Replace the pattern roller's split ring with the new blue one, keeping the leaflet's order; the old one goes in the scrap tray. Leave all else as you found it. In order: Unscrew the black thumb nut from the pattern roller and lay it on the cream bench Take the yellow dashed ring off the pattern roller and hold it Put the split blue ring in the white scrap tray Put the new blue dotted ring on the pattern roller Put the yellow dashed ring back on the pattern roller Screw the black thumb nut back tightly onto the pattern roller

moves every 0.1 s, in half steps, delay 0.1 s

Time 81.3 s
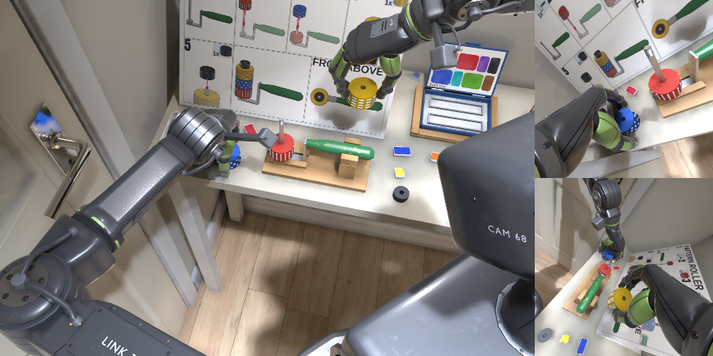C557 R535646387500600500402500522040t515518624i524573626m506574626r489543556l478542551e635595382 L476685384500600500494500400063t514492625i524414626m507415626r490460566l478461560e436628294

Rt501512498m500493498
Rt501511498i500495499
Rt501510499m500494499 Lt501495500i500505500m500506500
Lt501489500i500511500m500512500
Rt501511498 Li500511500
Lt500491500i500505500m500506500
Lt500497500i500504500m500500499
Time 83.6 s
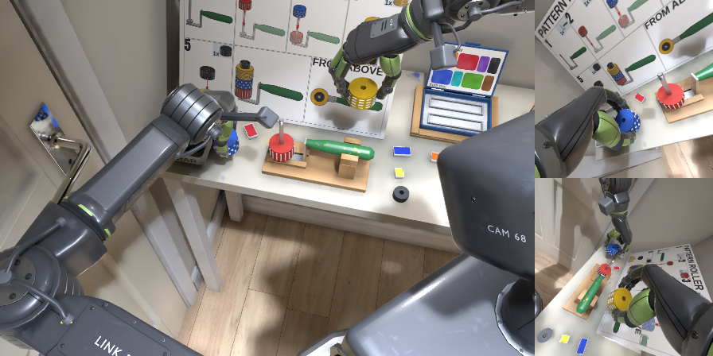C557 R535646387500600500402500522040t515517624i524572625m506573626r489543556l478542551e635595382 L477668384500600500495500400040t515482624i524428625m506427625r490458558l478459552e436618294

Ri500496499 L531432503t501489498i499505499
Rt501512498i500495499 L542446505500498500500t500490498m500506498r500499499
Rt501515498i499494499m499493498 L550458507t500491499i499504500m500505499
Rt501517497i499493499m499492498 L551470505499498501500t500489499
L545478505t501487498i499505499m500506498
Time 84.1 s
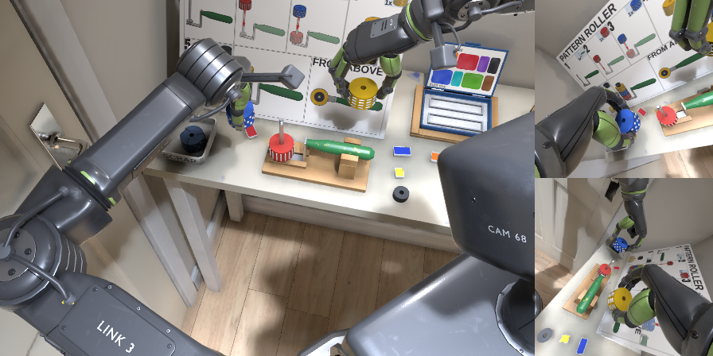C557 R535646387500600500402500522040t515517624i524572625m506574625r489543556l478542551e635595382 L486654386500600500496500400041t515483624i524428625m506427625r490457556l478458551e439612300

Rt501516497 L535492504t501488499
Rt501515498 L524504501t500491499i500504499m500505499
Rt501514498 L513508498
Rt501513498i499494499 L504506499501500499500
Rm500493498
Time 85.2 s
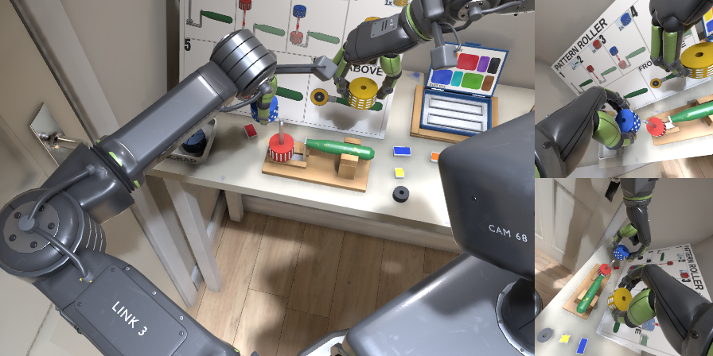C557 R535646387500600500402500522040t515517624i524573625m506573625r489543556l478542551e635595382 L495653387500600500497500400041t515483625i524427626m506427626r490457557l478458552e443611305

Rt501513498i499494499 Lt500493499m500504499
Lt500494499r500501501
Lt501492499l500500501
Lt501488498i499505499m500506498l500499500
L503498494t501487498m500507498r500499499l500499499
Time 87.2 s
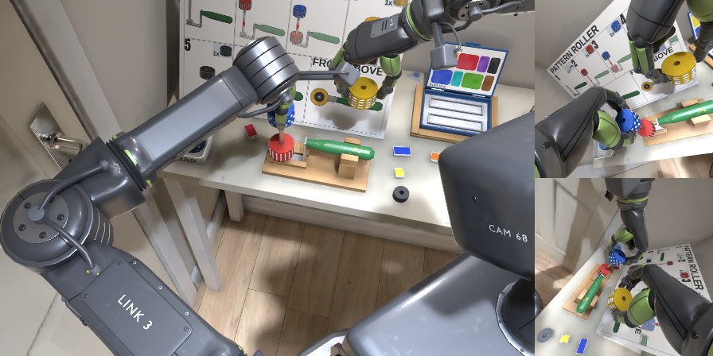C557 R536646387500600500402500522040t515517624i524572625m506573625r489543556l478542551e635595382 L502654385500600500497500400041t516483624i524428625m506427626r490457556l478459551e445610308

L500504497
L499504496
L500504497e500498500
L500504497e500498500
L500504497e501500501
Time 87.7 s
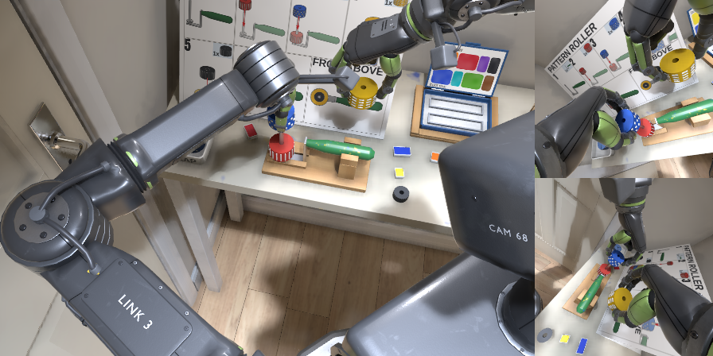C557 R535646387500600500402500522040t515517624i524572625m506574625r489543556l478542551e635595382 L502655385500600500497500400041t515483624i524428625m506427626r490457556l478459551e445610307

L500508497
hold
hold
hold
L500508497
L500520497
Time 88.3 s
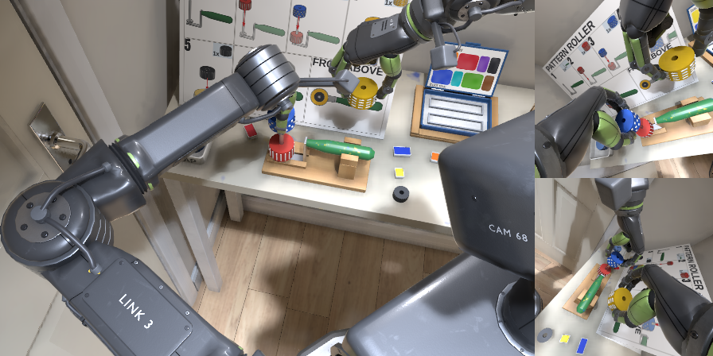C557 R535646387500600500402500522040t515517624i524572625m506574625r489543556l478542551e635595382 L502657385500600500497500400041t515483624i524428625m506427626r490457556l478459551e445611308

L500528497
L499532499
L500534497
L500532497
L500528497
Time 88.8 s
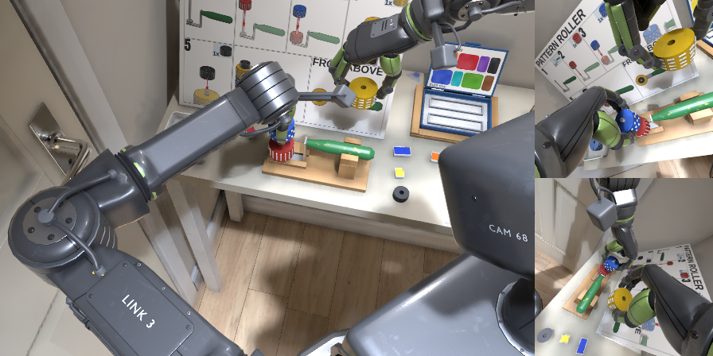C557 R535646387500600500402500522040t515517624i524572625m506574625r489543556l478542551e635595382 L502666385500600500497500400041t515483624i524428625m506427626r490457556l478459551e445616308

L500524497
L500518497
L500512497
L499504499
hold
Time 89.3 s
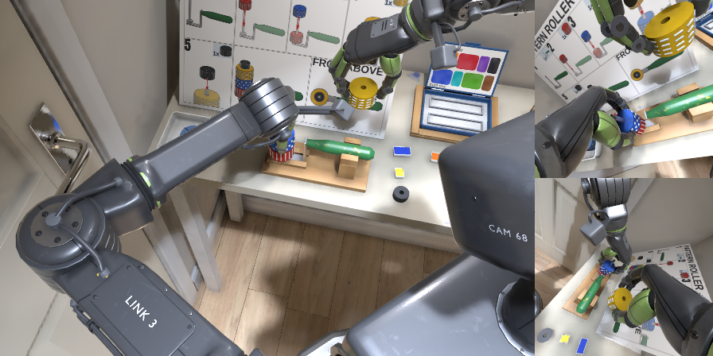C557 R535646387500600500402500522040t515517624i524572625m506574625r489543556l478542551e635595382 L502671385500600500497500400041t515483624i524428625m506427626r490457556l478459551e445619308

hold
Lt500491499i499504500m500505499
R500496497 Lt500497500i500501500m500502500
L500496497t500501500i500499500m500499500
Lt500503500i500497500m500497500
L500494497t500505500i500495500m500495500
L500488497t500509500i500489500m500488500r500502503l500500503
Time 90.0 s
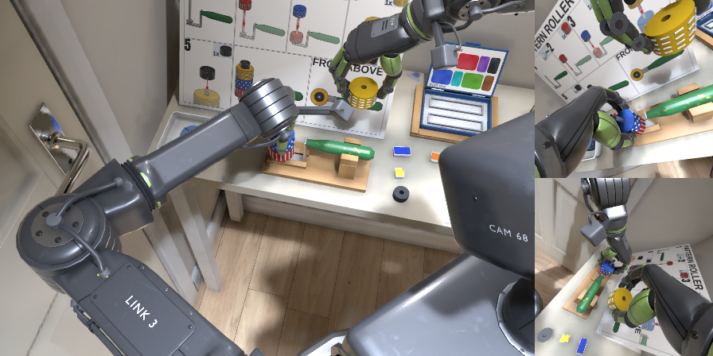C557 R536646387500600500402500522040t515517624i524572625m506574625r489543556l478542551e635595382 L502671385500600500497500400047t515486624i524425625m506424626r490457556l478459551e445619308

L500472497500498500500t500506500i500491500m500491500r500503504l500501503
L500452497500496500500t500502500r500502506l501502506
L500434497500494500500l501501504
L499424496500492500500r500500502l500500503
L493434490500492500500m500501500r500500502l500500502
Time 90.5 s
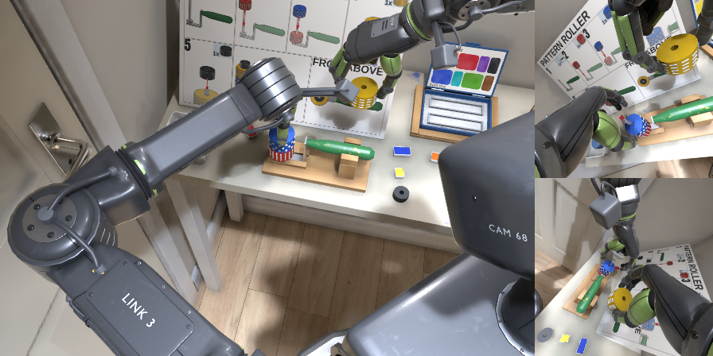C557 R536646387500600500402500522040t515517624i524572625m506574625r489543556l478542551e635595382 L502658385500600500502500400060t515491624i524416625m507415626r490459562l478460557e445611308

L487452482500492500500r500500502
L476472468500492500500
R494498497500502500500 L464482454500492500500r500500502l500500501
R483500497500518500500 L451488435500490500500r500500502
R470502499500536500500 L441490423500488500500
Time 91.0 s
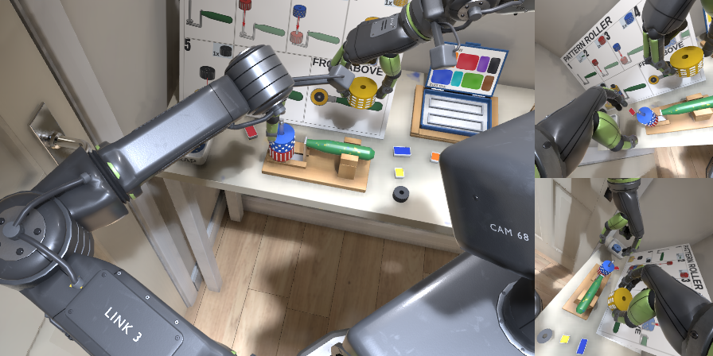C557 R535646388500600499403500524040t515517624i524572625m506574625r489543556l478542551e634595382 L496650377500600500509500400060t515491625i524416625m507416626r490460565l478460559e441607302

R459502499501550501500 L436492414499488499500l501501501
R452502498501556501500 L433490411499488499500
R452502498501558501500e415456509 L434490413499486501500
R450502499501560501500 L437490413499486501500
R450502499501562501500 L438492417499486501500
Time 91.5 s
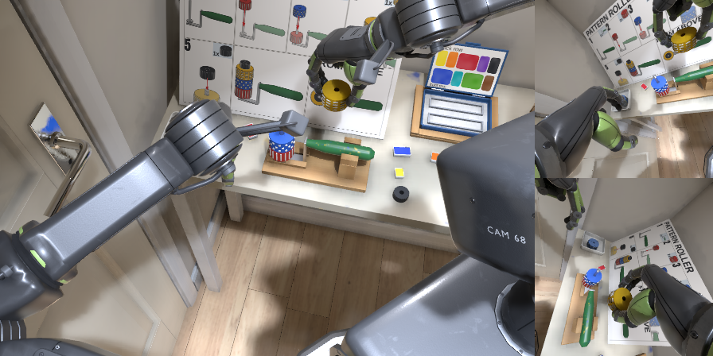C557 R522648388500600500429500571040t515517624i524572625m506574625r489543556l478542551e613584385 L477648352500600500522501402060t515491625i524416625m506416626r490460566l479461560e428608273

R452502500500560503500 L444492426499488499500
R452504500500560503500 L456492440499492499500
R456506499500556500500e398480487 L470494456499494501500
R467514499500534500500e426492489 L486496477
R479520502e460506498
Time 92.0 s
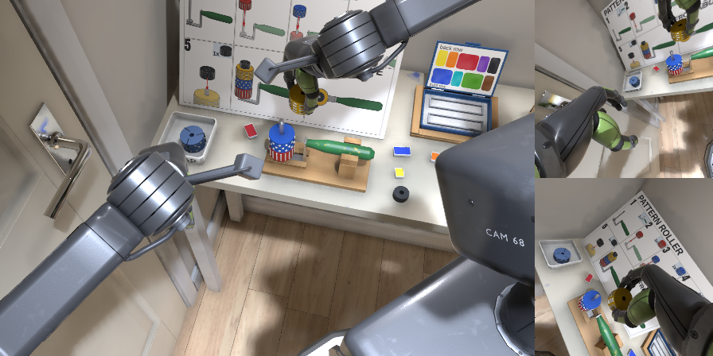C557 R510650388500600500471500596040t515517624i524572625m506574625r489543556l478542551e588579383 L466647338500600500529500404060t515491625i524416625m506416626r490460566l479461560e427610254

R492516503
R500506500
hold
R503500497
hold
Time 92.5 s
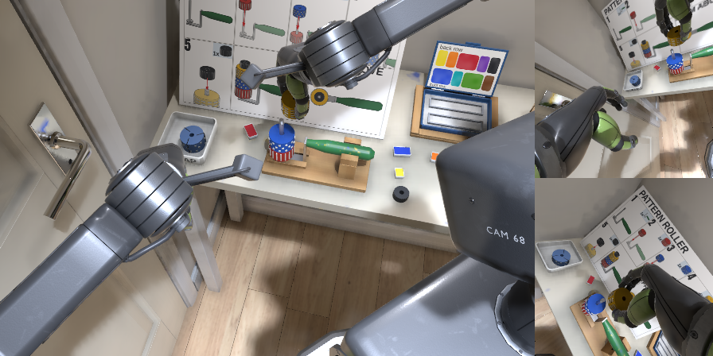C557 R508653388500600500471500596040t515517624i524572625m506574625r489543556l478542551e586580384 L466647338500600500529500404060t515491625i524416625m506416626r490460566l479461560e427610254

L501498499
hold
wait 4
R504496501 L506498500
hold
L504498501
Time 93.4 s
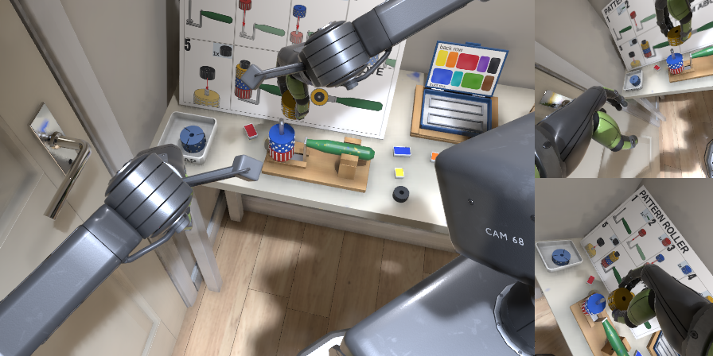C557 R508653389500600500471500596040t515517624i524572625m506574625r489543556l478542551e586580384 L466647338500600500529500404060t515491625i524416625m506416626r490460566l479461560e427610254

R504498499
hold
hold
R500498497
R494498494
R493498493
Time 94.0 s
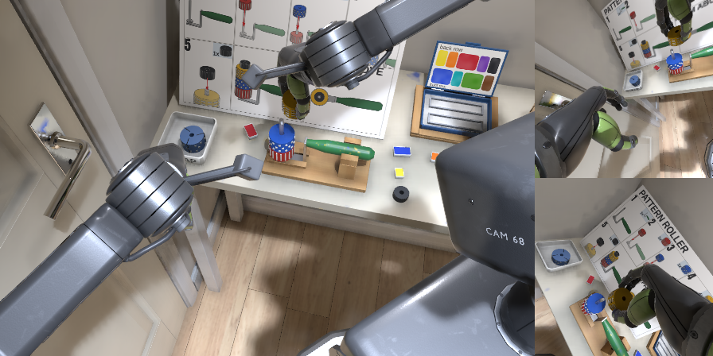C557 R508653388500600500471500596040t515517624i524572625m506574625r489543556l478542551e586580384 L466647338500600500529500404060t515491625i524416625m506416626r490460566l479461560e427610255

R493498493
R494498492
R494498492
R493498493
R494498494
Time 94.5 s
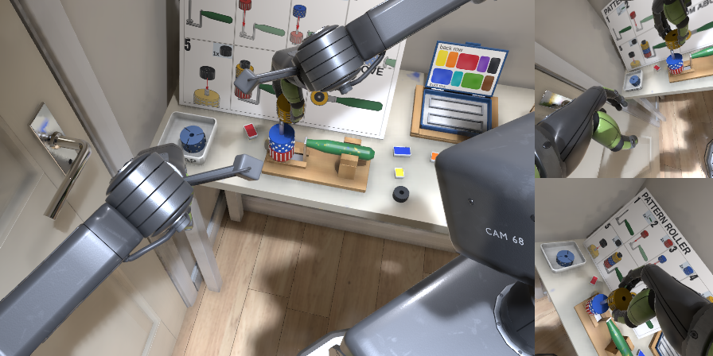C557 R506653386500600500471500596040t515517624i524572625m506574625r489543556l478542551e583580383 L466647338500600500529500404060t515491625i524416625m506416626r490460566l479461560e427610255

R496498493
R494498492
R493498493
R494498494
R497500494
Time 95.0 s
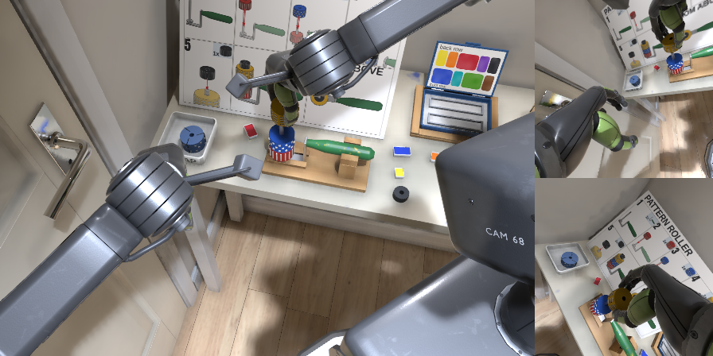C557 R503653385500600500471500596040t515517624i524572625m506574625r489543556l478542551e580580382 L466647338500600500529500404060t515491625i524416625m506416626r490460566l479461560e427610255

R499500496
R500500497
R501502499
R501504499
R503504500
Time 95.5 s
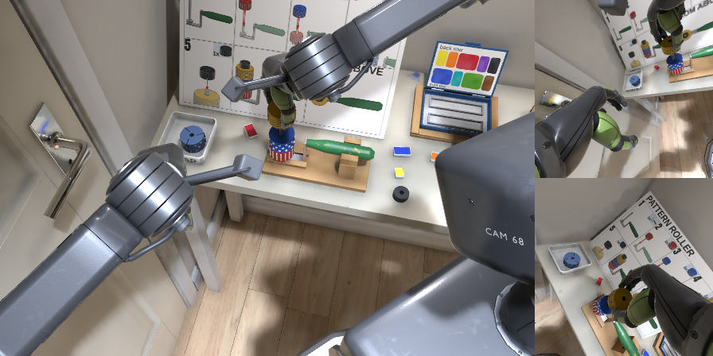C557 R503654384500600500471500596040t515517624i524572625m506574625r489543556l478542551e579581382 L466647338500600500529500404060t515491625i524416625m506416626r490460566l479461560e427610255

R503504500
R503504500
R504504499
R503506500
hold
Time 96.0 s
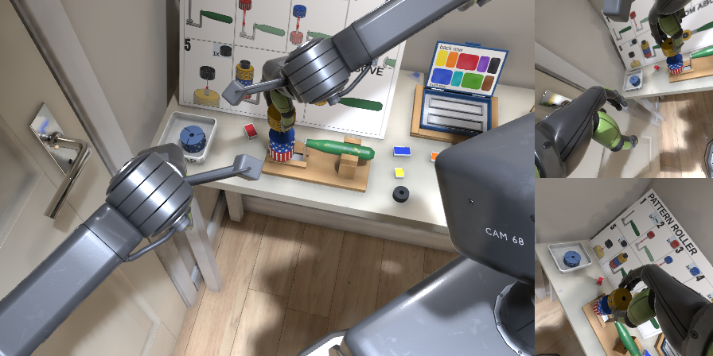C557 R503656384500600500471500596040t515517624i524572625m506574625r489543556l478542551e579582383 L466647338500600500529500404060t515491625i524416625m506416626r490460566l479461560e427610255

R501500499
hold
hold
R503510500
R503522500
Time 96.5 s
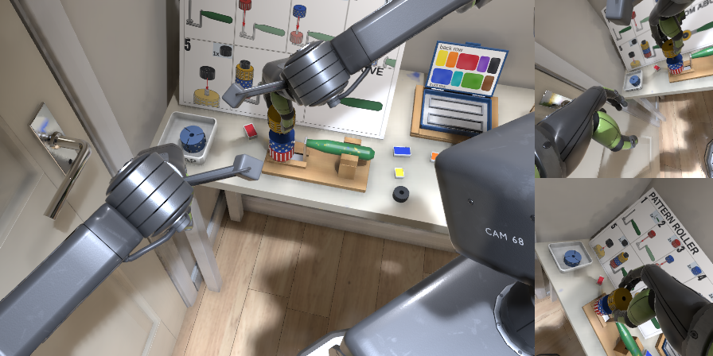C557 R502657384500600500471500596040t515517624i524572625m506574625r489543556l478542551e578582383 L466647338500600500529500404060t515491625i524416625m506416626r490460566l479461560e427610255

R503528500
R501526499
R501520499
R503514497
hold
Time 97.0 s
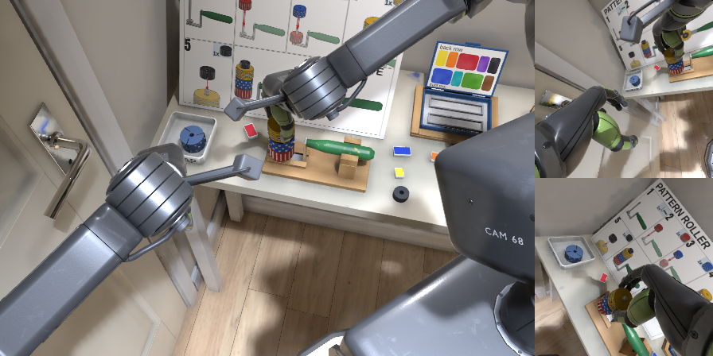C557 R502664384500600500471500596040t515517624i524572625m506574625r489543556l478542551e576586384 L466647338500600500529500404060t515491625i524416625m506416626r490460566l479461560e427610255

R503500500
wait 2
Rt500506499i500497499m500497499
R503496500t500501500i500500501m500499500
Rt500498500i500502500m500502500
Rt500496500i500504500m500504500
R503494500t500494500i500508500m500508500r500499502l500499501
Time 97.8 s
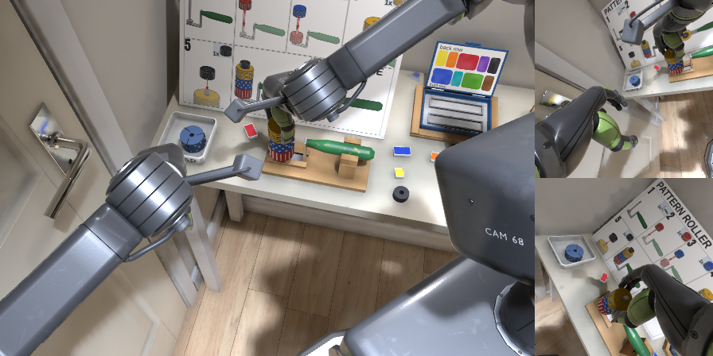C557 R502664384500600500471500596044t515515624i524574626m506575626r489543556l478542551e576586384 L466647338500600500529500404060t515491625i524416625m506416626r490460566l479461560e427610255

R503488500500502500500i500507500r500499504l501497503
R501472499500506500500t500499500m500504500l500499504
R503456497500512500500r500499506l501499503
R507450496500520500500l500501504e497470483
R513452496501524501500r500499505l501499504e497468480
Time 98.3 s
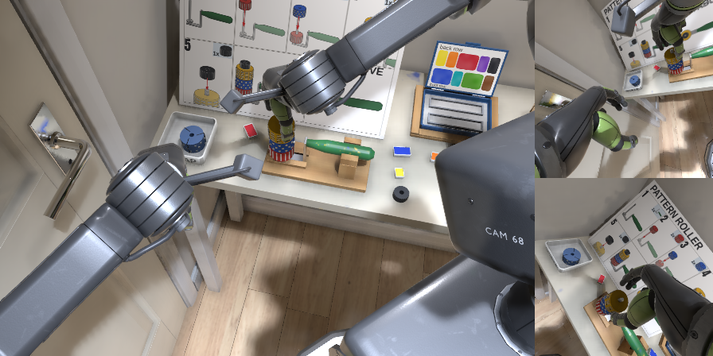C557 R503659384500600500476500597055t515511624i524581626m506582626r490541561l478540555e576583383 L466647338500600500529500404060t515491625i524416625m506416626r490460566l479461560e427610255

R523466491501524501500l501499504
R538482487500526500500
R559496480500532500500
R576506471500540500500
R590510465499548501500
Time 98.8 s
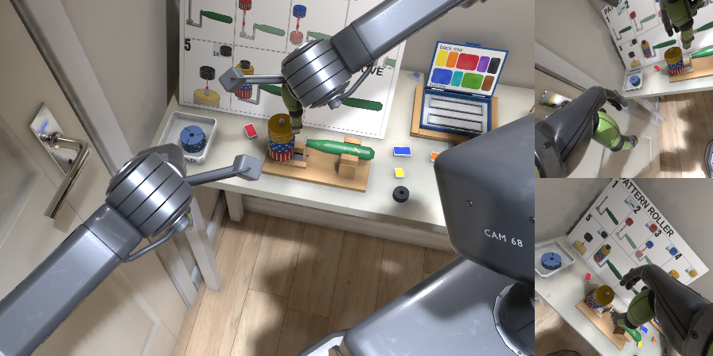C557 R510652381500600500501500600054t515512624i524581626m506582626r490540566l479539559e578577380 L466647338500600500529500404060t515491625i524416625m506416626r490460566l479461560e427610255

R599510462499554501500
R603512461499556499500e517488497
R601512460499556499500
R596514462500554500500
R592520464500552500500
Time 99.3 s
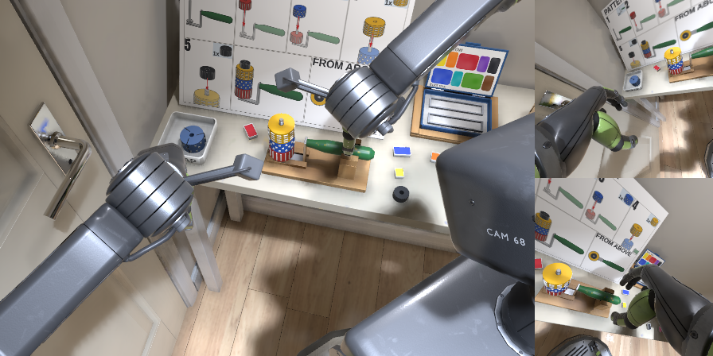C557 R538655370499600500552500586054t515512624i524581626m506582626r490540566l479539559e585574380 L466647338500600500529500404060t515491625i524416625m506416626r490460566l479461560e427610255

R578530470499546499500
R563542475499542499500e501516510
R547558481497542500500e489526514
R531568488497538500500
R517564494499528499500
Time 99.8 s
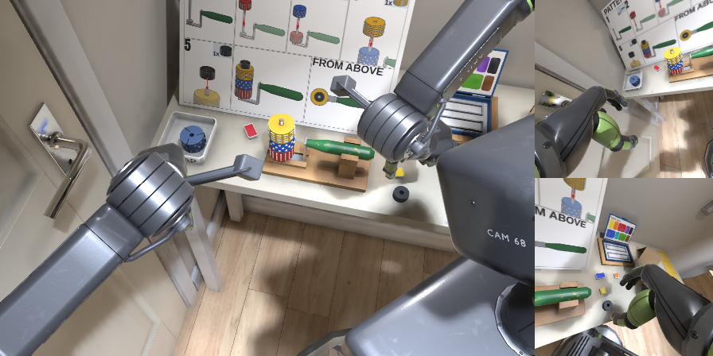C557 R555667363500600500582500557054t515512624i524581626m506582626r490540566l479539559e584580383 L466647338500600500529500404060t515491625i524416625m506416626r490460566l479461560e427610255

R508554497500516500500
R504534499
R503514497500502500500
R501502499
hold
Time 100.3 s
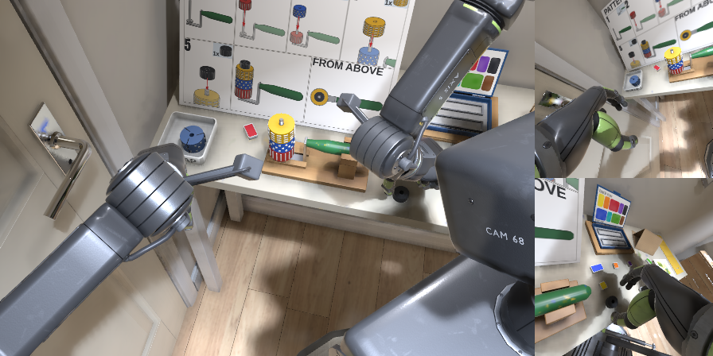C557 R556677362500600500588499547054t515512624i524581626m506582626r490540566l479539559e580586385 L466647338500600500529500404060t515491625i524416625m506416626r490460566l479461560e427610255

hold
hold
hold
R503518500t501505500i500498500m501497500
R503538500t501517498i499492499m500491498r500500498l500501499
R501544501t501508499i500496499m500496499r501500500l500501500
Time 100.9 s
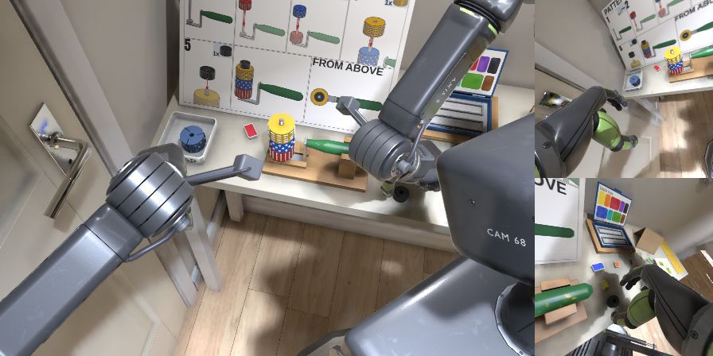C557 R556681363500600500588500548046t515517624i524579625m506579625r490540565l479539559e579589386 L466647338500600500529500404060t515491625i524416625m506416626r490460566l479461560e427610255

R501536501t501520496i499489498m500490497r500500498l500501498
R503522500t499492501i500502501m500502501r500500501l500500501
R504510499i500503501
Rt499487502
Rr500500501
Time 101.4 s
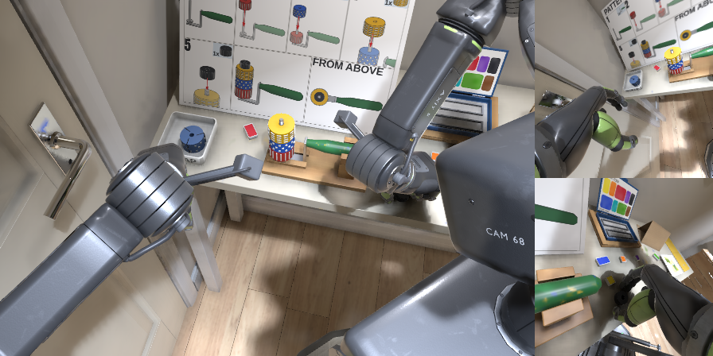C557 R557687363500600500588499547042t515519624i523577625m506577625r490540565l478539559e577593387 L466647338500600500529500404060t515491625i524416625m506416626r490460566l479461560e427610255

Rl501500500
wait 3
R503498500t500512500i500488500m500488500
R504498501
Rt500512500i500487500m500488500
Rt501503499i500497499m500498499
Rt502515496i499492498m500492497r500500498l500500498
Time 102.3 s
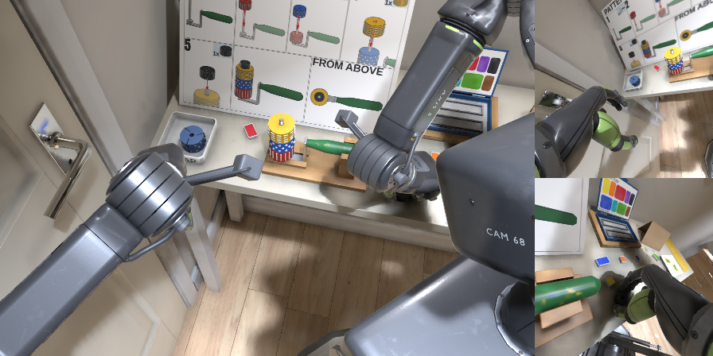C557 R557687363500600500588500547024t515527624i524566626m506566625r490540566l479539560e577593387 L466647338500600500529500404060t515491625i524416625m506416626r490460566l479461560e427610255

Rt503529489i498486495m500486494r500500497
Rt503533486i498483494m499483493l501500497
Rr500500497
Rt503533486i498483494m499482492r500500497l501501498
Rt503532486l500500498
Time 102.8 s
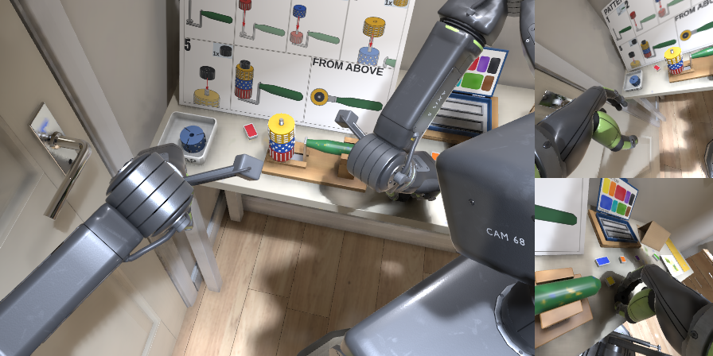C557 R557687363500600500588499547017t516531623i524563625m505565625r490540563l479539557e577593387 L466647338500600500529500404060t515491625i524416625m506416626r490460566l479461560e427610255

R501496499t503531486r500500497l500500498
R503482500t503530487i497485495m500484493l500500498
R503464500t502527489i497487495m500485494r500501497l500501498e513470493
R503444497t502526490i497488496m500486494r500501497l500501498e523456488
R501428499t502524491m499487495l500501498e531450486
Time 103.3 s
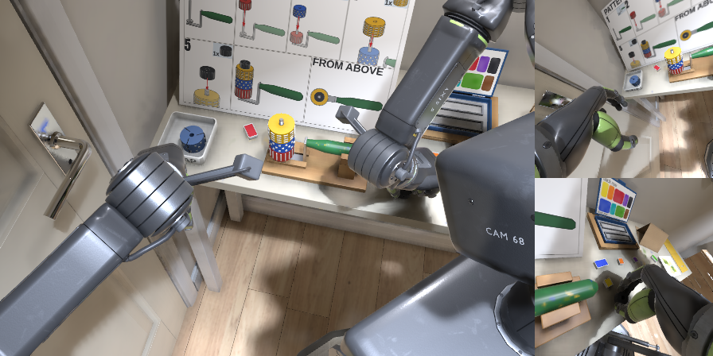C557 R557683363500600500588500548017t515531624i524562625m506564625r490540559l479540554e578590387 L466647338500600500529500404060t515491625i524416625m507416626r490460566l479461560e427610255

R499418501t502522492i498489496r500501498l500501498e537448483
R490418504t502521492m499488495
R477428512t502520493i499490496r499501499
R466440514500498500500r499502499
R456456519500486500500t502523492i498489496m500487495
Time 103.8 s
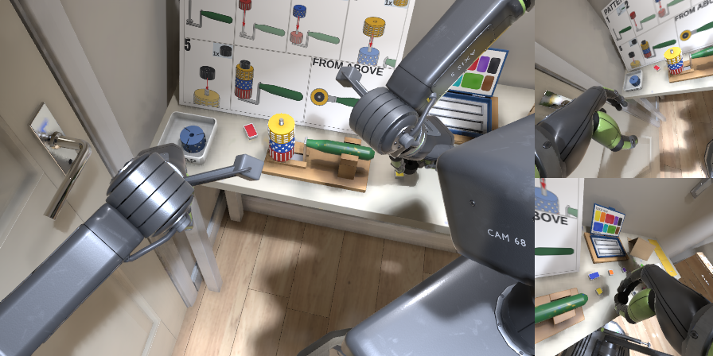C557 R553662365500600500588500548018t515530624i524562625m506564625r490542556l478542551e586576381 L466647338500600500529500404060t515491625i524416625m507416626r490460566l479461560e427610255

R452470520501472499500t502525490i498488496m500486494
R452482520501456499500t503527490i498487496
R456488519500442500500i498487496e493494496
R458490517500436500500m498485494e500496497
R458492517501436501500m498486494e507500501
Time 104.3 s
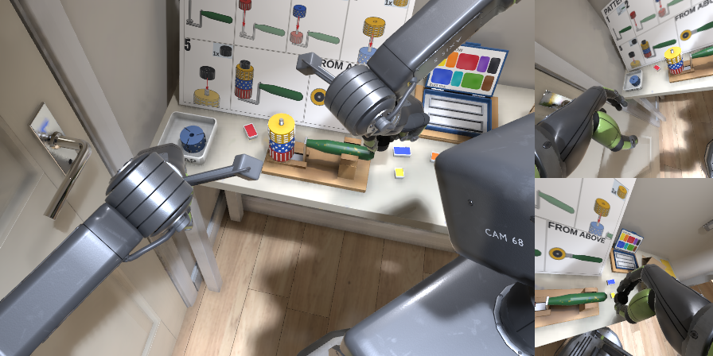C557 R540655370501600500564500577018t515530624i524562625m507564625r490543556l478542551e584575380 L466647338500600500529500404060t515491625i524416625m506416626r490460566l479461560e427610255

R459494519500436500500t503525491i498488496e513504504
R456494519500434500500e518504507
R456492519500436500500t502523492i498489496m500487495
R458492517501436501500m500488495
R459492519501436501500t502522492
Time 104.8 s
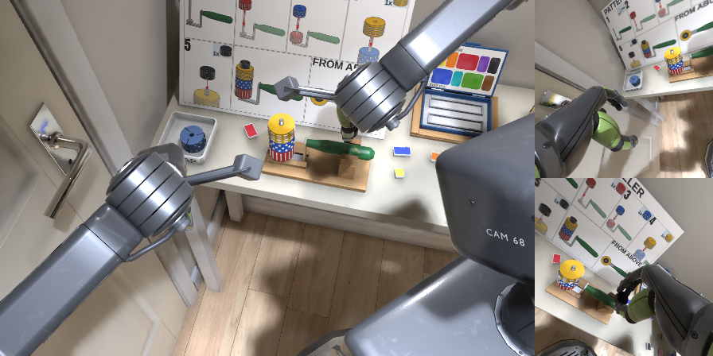C557 R528654376501600500509500600018t515530624i524562625m506564625r490543556l478542551e588576382 L466647338500600500529500404060t515491625i524416625m506416626r490460566l479461560e427610255

R459494519500434500500
R458494520499434501500
R458494520499436501500
R458492520500436500500e530518510
R458492517500436500500e524518510
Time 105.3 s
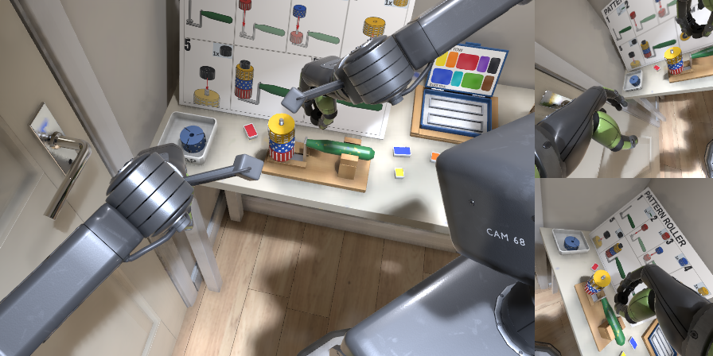C557 R516653381501600500450501587018t515530624i524562625m506564625r490543556l478542551e597581385 L466647338500600500529500404060t515491625i524416625m506416626r490460566l479461560e427610255

R458494517499436501500e520524511
R461498517499442501500
R468506516499464501500
R477514509499488501500
R489512503
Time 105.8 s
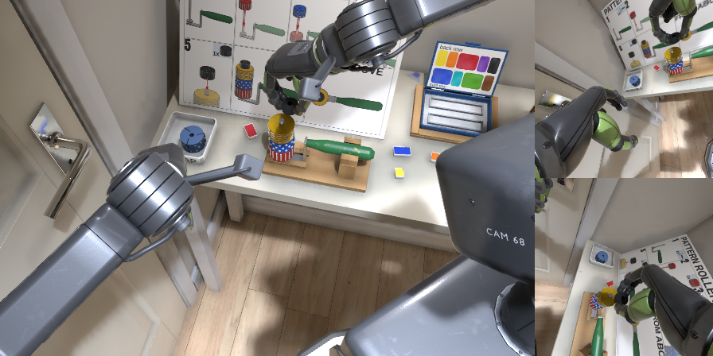C557 R505653386501600500417501555018t515530624i524562625m506564625r490543556l478542551e598587388 L466647338500600500529500404060t515491625i524416625m506416626r490460566l479461560e427610255

R497506500
R503500500501500501500
R503500500
hold
hold
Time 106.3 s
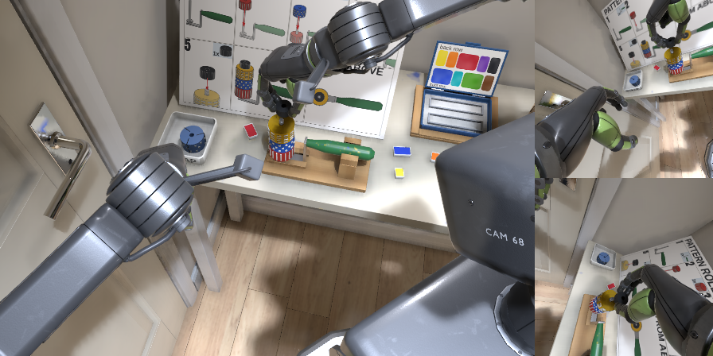C557 R504655386500600500416500555018t515530624i524562625m506564625r490543556l478542551e597587388 L466647338500600500529500404060t515491625i524416625m506416626r490460566l479461560e427610255

hold
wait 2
R501498496
R501498493
R499498490
R499498490
